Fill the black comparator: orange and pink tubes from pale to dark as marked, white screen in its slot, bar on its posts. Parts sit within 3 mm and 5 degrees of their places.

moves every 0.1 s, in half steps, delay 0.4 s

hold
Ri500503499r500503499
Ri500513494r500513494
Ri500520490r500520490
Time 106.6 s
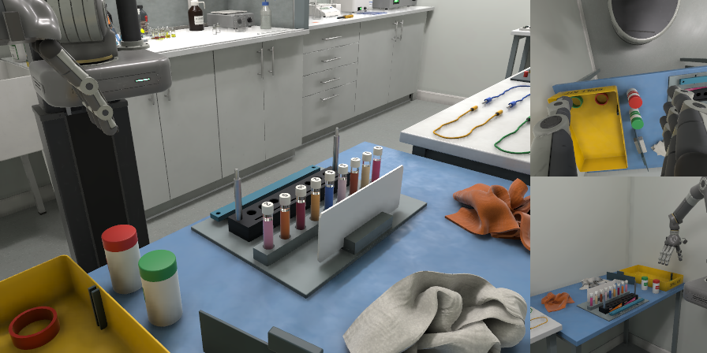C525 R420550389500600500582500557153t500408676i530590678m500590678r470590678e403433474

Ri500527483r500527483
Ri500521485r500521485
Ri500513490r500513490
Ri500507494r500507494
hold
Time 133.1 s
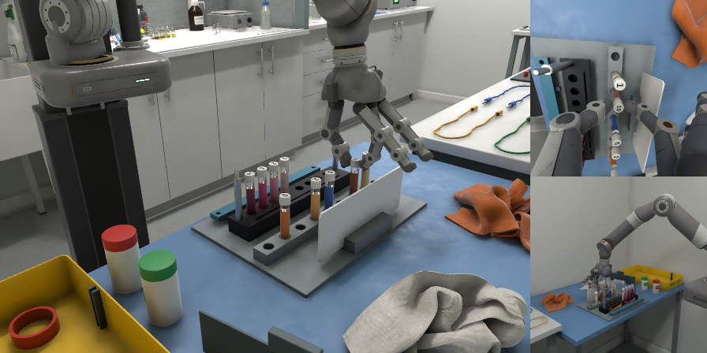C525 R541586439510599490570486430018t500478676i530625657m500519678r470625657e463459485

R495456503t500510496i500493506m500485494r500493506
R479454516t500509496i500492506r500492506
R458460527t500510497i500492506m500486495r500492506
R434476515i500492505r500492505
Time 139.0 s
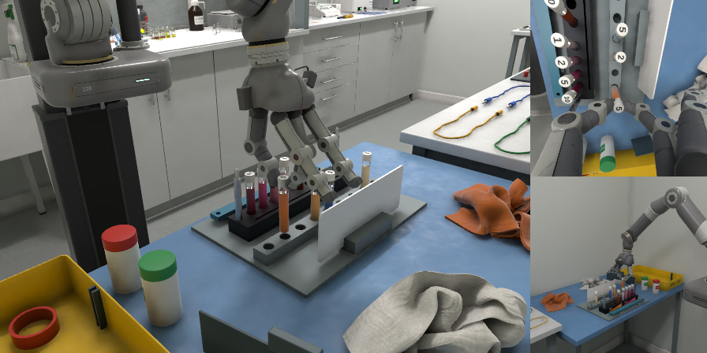C525 R505578405510599490570486430013t500480676i530613667m500517678r470613667e443448470

R566500585i500496502r500496502
R559502584i500494503r500494503
R537502584
R514502579i500494503r500494503
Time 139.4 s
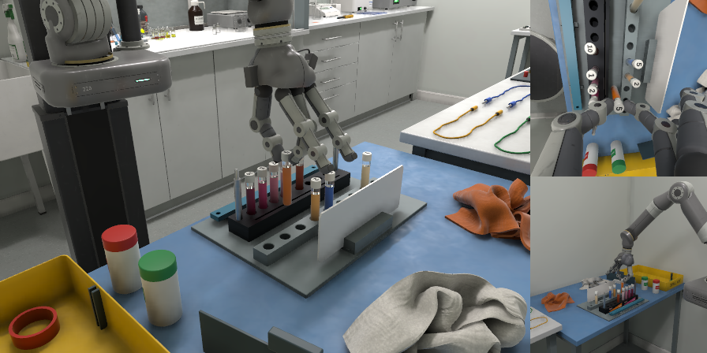C525 R509574423510599490570486430013t500481675i530607670m500517678r470607670e443444480

R497506558i500494503r500494503
R490510533502498500500
R490510512i500496502r500496502
R496506503
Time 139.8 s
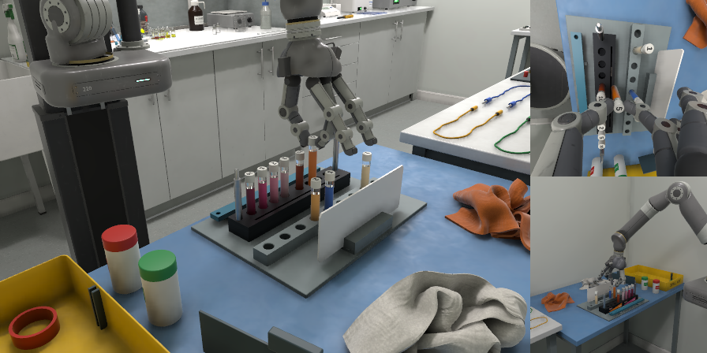C525 R521574442510599490570486430013t500481675i530603673m500517678r470603673e447444489

R498504500
hold
hold
hold
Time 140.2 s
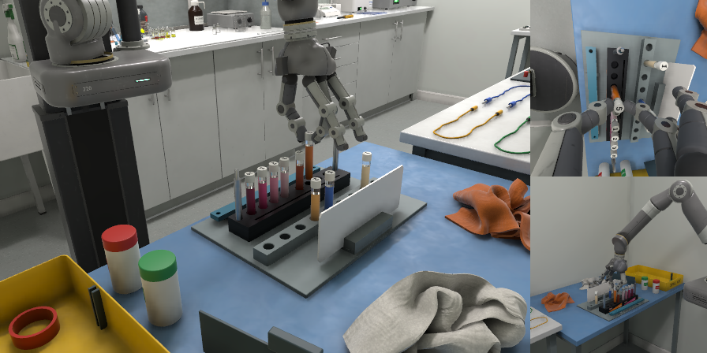C525 R520576450510599490570486430013t500481675i530597676m500517678r470597676e446443492

R502504500498500500500
R504510499
R502516500
R500520500
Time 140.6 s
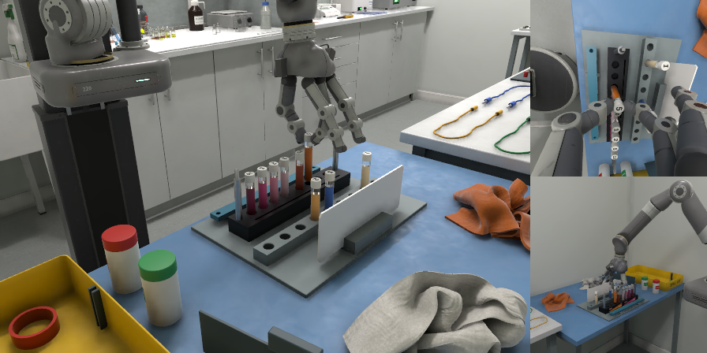C525 R519576450510599491570486430013t500481675i530596676m500517678r470596676e447443492

R500524500
R500524500t500507498i500499500m500489496r500499500
R500518500t500502499m500496499
R500508500t500499500i500501500m500501500r500501500
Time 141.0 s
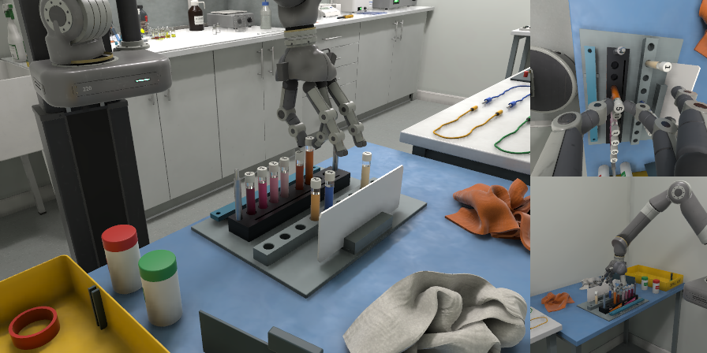C525 R520579450510599490570486430013t500481675i530596676m500517678r470596676e448444492

Rt500498500i500501500m500502500r500501500
R498496500t500497500m500503500
R498480500t500496500m500504500
R499464494t500496500i500514492m500505500r500514492
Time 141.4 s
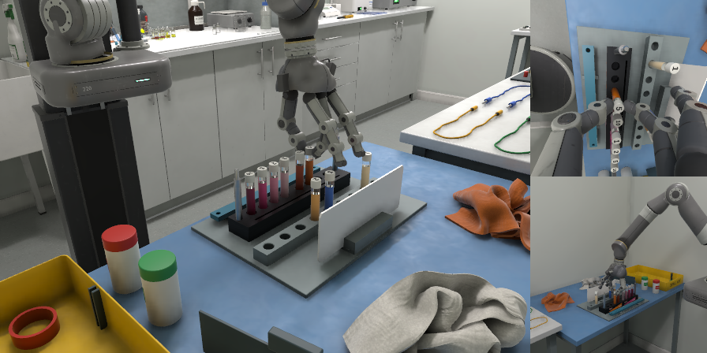C525 R520584450510599490570486430014t500480676i530595676m500517678r470595676e451446491

R501462463i500517490r500517490
R500470429t500498500i500516490r500516490
R500486406i500516489r500516489
R499496400i500512490r500512490
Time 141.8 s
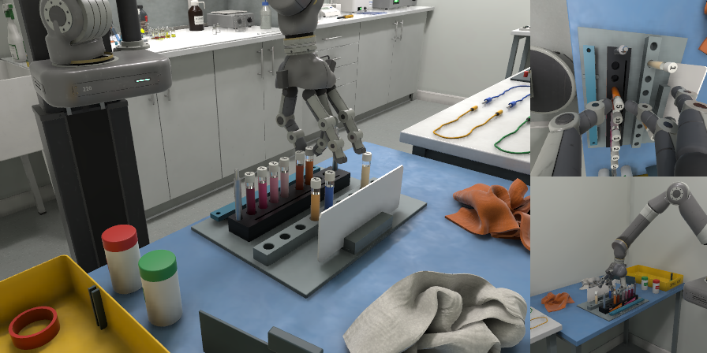C525 R520581450510599490570486430022t500476676i530596676m500521678r470596676e450445491

R497502403i500509493r500509493
R499508413
R499514443
R500516471
